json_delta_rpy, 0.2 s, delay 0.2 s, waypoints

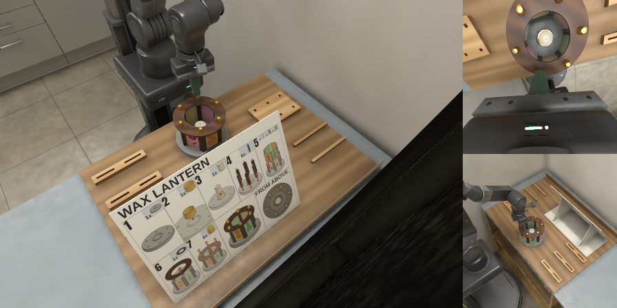R 383 -33 167, 0 0 -100, -18 -98 0, 0. Base. Camera 944 -339 760, -44 35 -83, 61 79 1

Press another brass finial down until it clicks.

{"arm": {"position": {"x": -0.9, "y": 2.2, "z": -22.0}, "rotation": {"roll": 0.3, "pitch": -0.6, "yaw": -0.1}}, "base": {"forward": -0.4, "left": 0.0, "turn_left": 0.0}}
